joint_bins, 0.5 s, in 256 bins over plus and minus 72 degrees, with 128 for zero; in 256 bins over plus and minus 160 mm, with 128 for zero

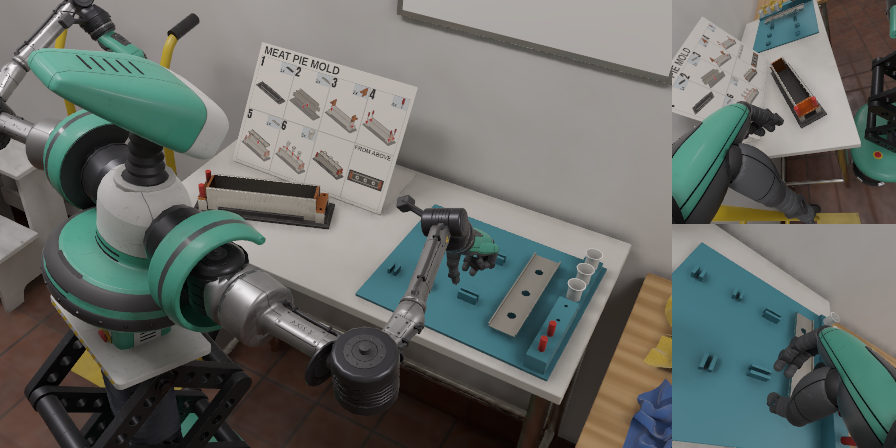R joints 98 85 -84 115 75 -61 29, 515 -342 107, 2 0 -100, 99 10 2, 26, tips 15 27 124, 24 67 125, 6 67 125, -10 40 66, -22 39 59. L joints 107 117 -70 105 134 -105 -43, 245 461 229, -19 -15 -97, -62 78 0, 96, tips 15 12 123, 21 -106 124, 4 -106 125, -13 -107 122, -28 -104 102. Torso joints 214. Base. Camera -377 -1020 1105, 50 59 -63, 77 -63 2

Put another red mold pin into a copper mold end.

134 123 121 94 131 129 121 69 128 128 128 128 128 128 128 128 128 128 128 128 128 128 128 128 128 127 128 128 128 128 255 128 128 128 128 128 128 128 128 128 128 128 128 128 128 128 129 128 128 128
